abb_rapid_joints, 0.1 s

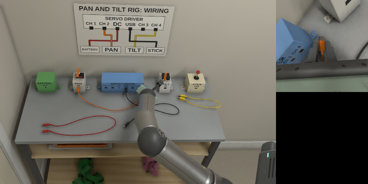R joints -30 50 -68 107 56 16 31, 596 -287 25, 38 -61 -69, -91 -10 -41, 17. Torso joints 342. Camera 88 599 1154, 36 -57 -74, -80 -60 7
MoveAbsJ [-29.6,49.9,-67.6,106.8,56.2,16.1,30.8], vmax, fine, tool0;
g_MoveTo 17.0;
Set_torso [342.5];

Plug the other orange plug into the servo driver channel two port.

MoveAbsJ [-29.9,52.1,-69.1,105.2,54.9,19.4,32.4], vmax, fine, tool0;
g_MoveTo 16.6;
